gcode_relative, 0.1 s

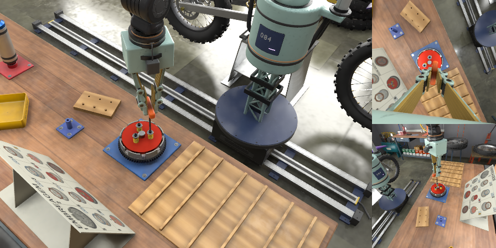R 917 -22 214, 0 1 -100, -82 57 0, 16. Base. Camera 1454 472 960, -55 -37 -75, -61 79 6

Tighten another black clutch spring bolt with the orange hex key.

G91 G1 X0.0 Y0.0 Z0.0 A-0.2 B-0.1 C-8.8 S1.3
